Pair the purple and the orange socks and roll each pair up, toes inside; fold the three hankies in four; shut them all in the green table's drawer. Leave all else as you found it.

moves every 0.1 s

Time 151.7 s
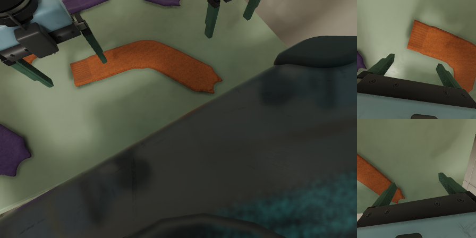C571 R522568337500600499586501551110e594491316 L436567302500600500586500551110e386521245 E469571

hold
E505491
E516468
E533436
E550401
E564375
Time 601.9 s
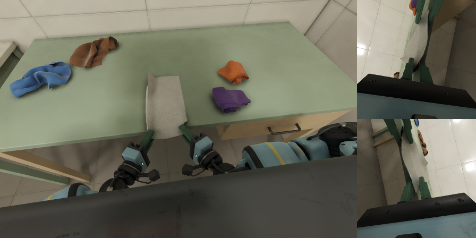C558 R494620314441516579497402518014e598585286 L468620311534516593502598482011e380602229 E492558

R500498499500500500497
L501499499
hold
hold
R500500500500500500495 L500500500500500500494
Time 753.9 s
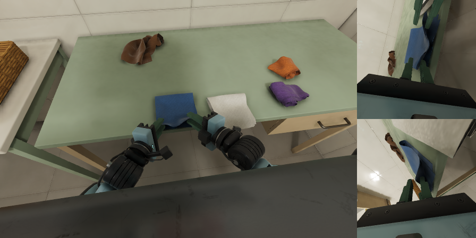C558 R502612321436535569506591460020e578619224 L477612317533537587506591459019e416621213 E492558

R508496492 L496495490
R510494489 L495494487500500500503
R511493488 L494493484
R509495490500500500503 L495495487
R505497495 L497498493
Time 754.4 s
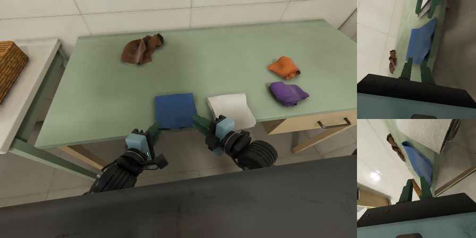C558 R507609315436535569506591460023e583617219 L475609310533537587506591459022e413620207 E492558

L499499499
R500500500
hold
hold
hold
R506492504494500503500 L495491505496500499503
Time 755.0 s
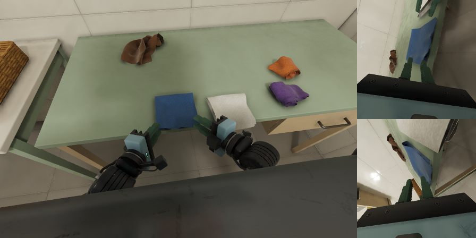C558 R507609315436535569506591459023e583617219 L475609310533537587506591459022e413620207 E492558

R512484507487499506503 L489483509491499499504
R514481508484498507500 L487479511490499499500
R514482507484498507500 L487480510489499499500
R512482506485498507500 L488482509489500499500
R511483506485499507504 L490483509490500499504e505496535
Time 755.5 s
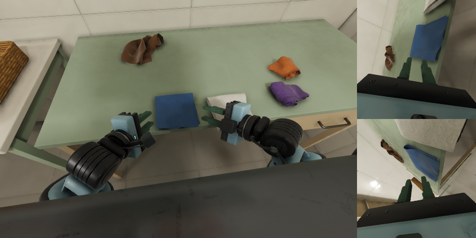C558 R513601318431543559498579439026e589616233 L469600314533549581508583446026e412619225 E492558

R509486506484499507500 L492487510490499499500
R507488505484499507500 L494491510490499499500
R506490505484501507500 L495494510492498500500
R504492504484504507500 L496496510494496500500
R504493504483507506500 L496497511495495499500
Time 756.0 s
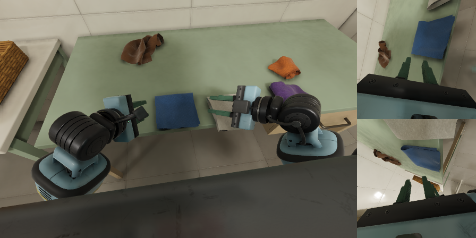C558 R518593321425549545486554417030e590613245 L465594320531562572511573432030e416616239 E492558

R503493504483507506500 L497497511495495499503
R503493505483506507500 L497497510495495500500
R503493504483506507503e491499515 L497497510495495500500
R503494503483506506500e490499514 L497497510496495499500
R502494503483507506500 L497498510496495499500
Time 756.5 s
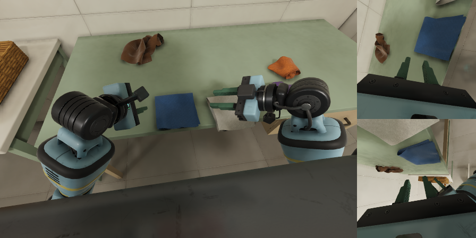C558 R519590323425554539471527408033e586613254 L463593325526568569518567428033e420613248 E492558

R502494504483507506500 L497498509495495499500
R502494504484506506500 L497498509495495500503
R502494503484506506500 L497498509495495500500
R502495503483507506500 L497498509495495499500
R502495503483507507500 L497498509496495499500
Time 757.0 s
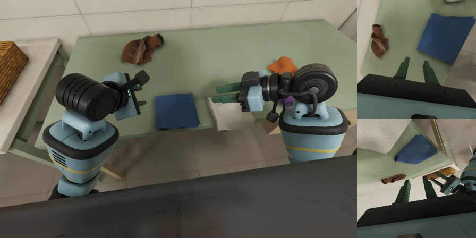C558 R520587325423556531458494409033e583612261 L462592330520574565526560424036e423610255 E492558

R501495503483506507500 L498499509496495499500
R501496502483506506500 L498499509495496500500
R501495503483506506503 L497499509495495500500
R501496503483506506500e503495508 L497499509495495499500
R500496502484506507500e507495506 L498500508495495499503
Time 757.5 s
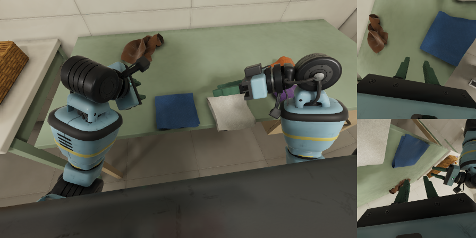C558 R521584327420556522450458424036e581610266 L460591336515579559535552422036e427606261 E492558

R500496502483507506500e502497506 L498499508495495500500
R500496503483507506500 L498500508496495500500
R500495503484506507500 L497499509496495499500
R500497502483506507500e500498504 L497501509495495499500
R499497502483507506500 L498500509495496499500
